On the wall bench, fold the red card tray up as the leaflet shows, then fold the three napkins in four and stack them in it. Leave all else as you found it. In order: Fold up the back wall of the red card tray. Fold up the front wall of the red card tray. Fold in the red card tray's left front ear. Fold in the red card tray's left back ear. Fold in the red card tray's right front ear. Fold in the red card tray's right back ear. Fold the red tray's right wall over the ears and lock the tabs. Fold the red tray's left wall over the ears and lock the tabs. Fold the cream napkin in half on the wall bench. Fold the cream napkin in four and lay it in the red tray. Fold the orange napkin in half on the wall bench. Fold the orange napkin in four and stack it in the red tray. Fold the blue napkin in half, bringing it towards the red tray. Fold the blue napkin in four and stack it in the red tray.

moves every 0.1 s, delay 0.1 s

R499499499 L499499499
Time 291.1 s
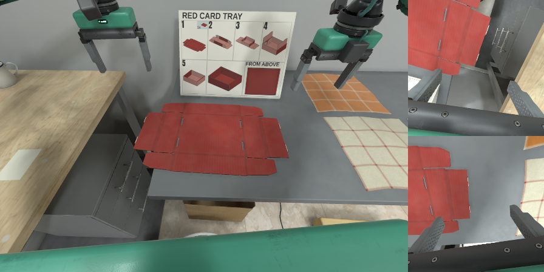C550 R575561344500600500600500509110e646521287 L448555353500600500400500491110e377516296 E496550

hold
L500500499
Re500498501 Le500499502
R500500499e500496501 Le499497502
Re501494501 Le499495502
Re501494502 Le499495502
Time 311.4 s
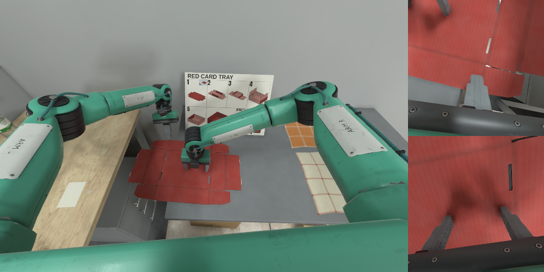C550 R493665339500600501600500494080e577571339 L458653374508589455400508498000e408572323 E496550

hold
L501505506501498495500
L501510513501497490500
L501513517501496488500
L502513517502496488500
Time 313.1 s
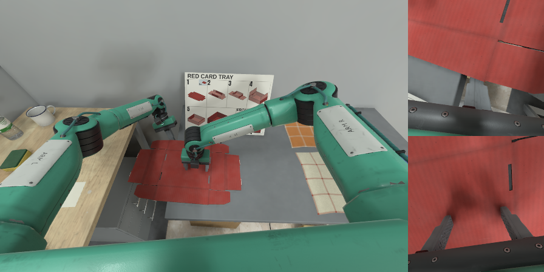C550 R493665339501600500600499494080e577571339 L460670380535585460406534491000e412588320 E496550

L501485496
L502483495
L501483493
L501483492
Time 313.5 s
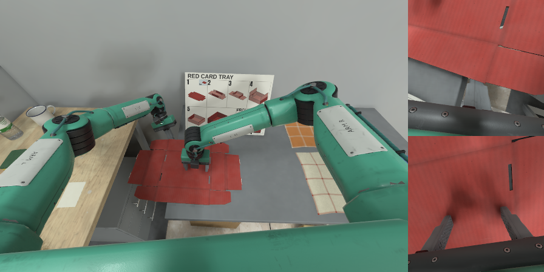C550 R493665339500600500600500494080e577571339 L460665379535585460406534491000e407585320 E496550

L501483491
L501484489
L501485488
L501487487
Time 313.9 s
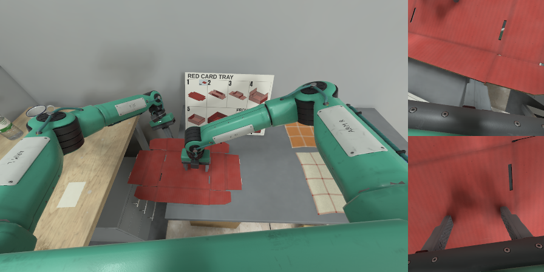C550 R493665339500600500600500495080e577571339 L460660376535585460406534491000e401581318 E496550

L501488486e489491497
L501489486
L501491486
L501492487
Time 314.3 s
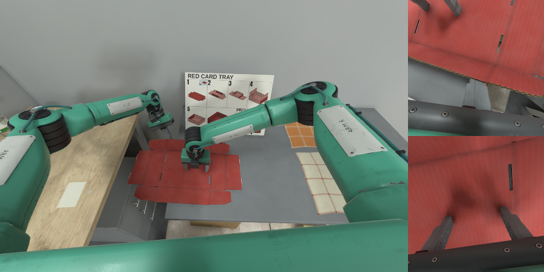C550 R493665339500600500600500495080e577571339 L459656371535585460406534491000e395578316 E496550

L500494488
L500495488
L500497487
L500499486
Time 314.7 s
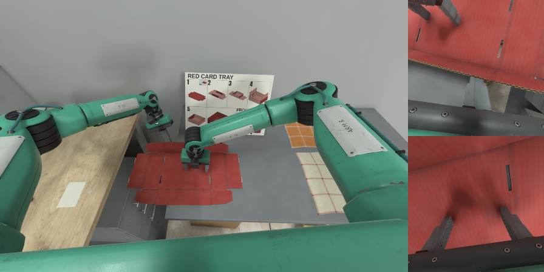C550 R493665339500600500600500495080e577571339 L459654367535585460406534491000e392577315 E496550

L500501486
L500503488
L500502492
hold
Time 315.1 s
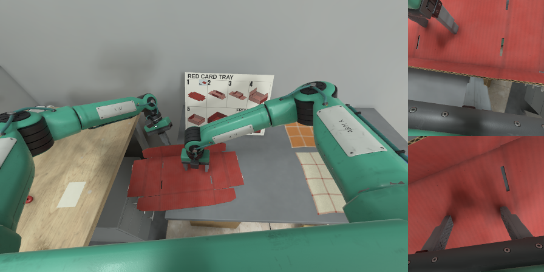C550 R493665339501600500600500494080e577571339 L459655362535585460407534491000e388577313 E496550

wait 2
R501504501
R501506501 L501500497500499500500
R501507501 L502500497500495501500
R501508501 L503500496500491502500
